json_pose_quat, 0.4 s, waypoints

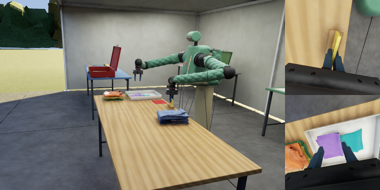R 752 -94 190, 3 0 -100, -100 2 -3, 51. L 569 444 70, 0 -1 -100, -98 22 0, 6. Base. Camera 1480 2219 644, -31 -91 -25, -95 32 3
{"right": {"position": [0.752, -0.094, 0.190], "rotation": [0.012, -0.700, 0.713, -0.013], "gripper": 0.051}, "left": {"position": [0.569, 0.444, 0.070], "rotation": [0.000, 0.625, -0.780, 0.003], "gripper": 0.006}, "base": [0.000, 0.000, 0.000]}

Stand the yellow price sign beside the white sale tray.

{"right": {"position": [0.752, -0.094, 0.191], "rotation": [0.012, -0.700, 0.713, -0.012]}, "left": {"position": [0.570, 0.432, 0.086], "rotation": [0.002, 0.635, -0.772, 0.003]}}
